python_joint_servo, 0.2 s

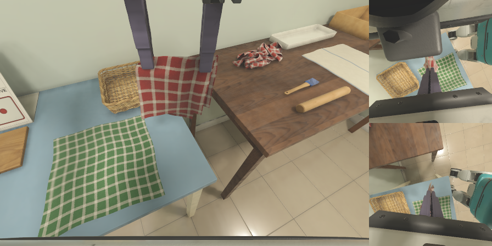R joints 123 16 -95 83 -59 98 156, 435 -43 1121, 0 0 -100, -100 -2 0, 3. L joints 138 18 -114 85 -45 89 149, 434 73 1129, 0 0 -100, -100 -3 0, 2. Torso joints 336. Base. Head 0 52. Camera 145 0 1297, 62 0 -79, 0 -100 0
right.servo_j([2.148, 0.285, -1.653, 1.442, -1.033, 1.718, 2.723])
right.gripper.move(0.003)
left.servo_j([2.402, 0.307, -1.990, 1.487, -0.790, 1.559, 2.602])
left.gripper.move(0.002)
torso.move(0.336)
base.move(0.000, 0.000, 0.000)
head.move(-0.001, 0.908)

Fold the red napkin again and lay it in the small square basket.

right.servo_j([2.148, 0.285, -1.654, 1.441, -1.033, 1.718, 2.722])
right.gripper.move(0.005)
left.servo_j([2.401, 0.307, -1.990, 1.485, -0.790, 1.560, 2.602])
left.gripper.move(0.000)
base.move(0.002, 0.000, 0.024)
head.move(-0.003, 0.908)
